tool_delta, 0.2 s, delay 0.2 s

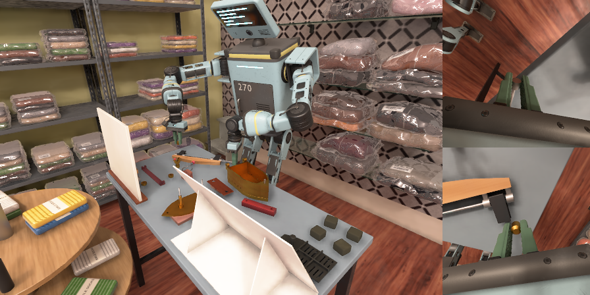R -257 539 1311, 0 100 0, -95 0 33, 16. L 53 597 1161, -1 100 0, -32 0 -95, 15. Base. Camera 609, -1 40 91, 100 3 0

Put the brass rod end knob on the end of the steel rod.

R500500500500500500484 L494500500500500500485 B500500500
